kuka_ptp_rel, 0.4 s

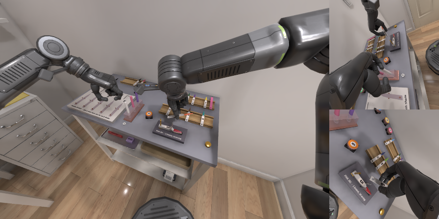R joints 136 23 -119 112 94 -81 88, 444 -112 105, -25 -20 -95, 95 -21 -21, 10, tips 15 34 125, 24 59 126, 6 59 126, -10 40 63, -21 40 57. L joints 99 42 -75 80 121 -82 -54, 524 155 139, 0 -5 -100, 6 100 -6, 13, tips 17 -27 106, 18 -67 107, 7 -43 74, -9 -40 66, -21 -39 59. Torso joints 210. Base. Head -8 38. Camera 142 -11 448, 70 -11 -71, -14 -99 2

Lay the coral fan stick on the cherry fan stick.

R: PTP_REL {A1 -2.30, A2 -7.60, A3 0.89, A4 -9.09, A5 10.12, A6 -7.76, A7 10.39}
R: GRIP(0.0)
L: PTP_REL {A1 0.01, A2 0.02, A3 0.00, A4 0.08, A5 -0.01, A6 0.02, A7 0.05}
L: GRIP(12.8)
